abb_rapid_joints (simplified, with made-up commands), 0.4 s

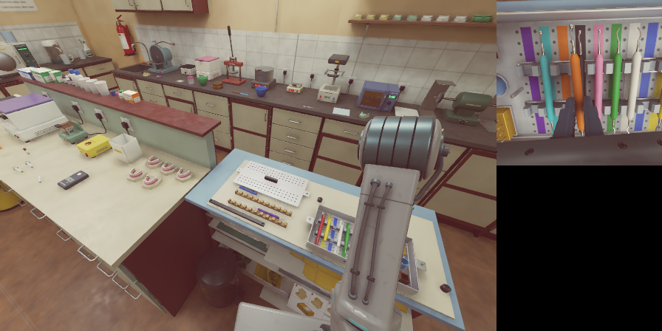R joints 1 35 -32 118 31 36 -39, 455 -198 60, 0 1 -100, 25 97 0, 10. Torso joints 553. Base. Camera 7 166 724, 75 14 -64, 18 -98 0
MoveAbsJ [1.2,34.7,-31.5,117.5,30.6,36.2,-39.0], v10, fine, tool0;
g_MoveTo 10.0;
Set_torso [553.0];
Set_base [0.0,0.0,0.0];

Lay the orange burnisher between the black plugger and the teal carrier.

MoveAbsJ [3.9,36.5,-31.2,116.7,32.0,35.2,-39.4], v60, fine, tool0;
g_MoveTo 0.0;
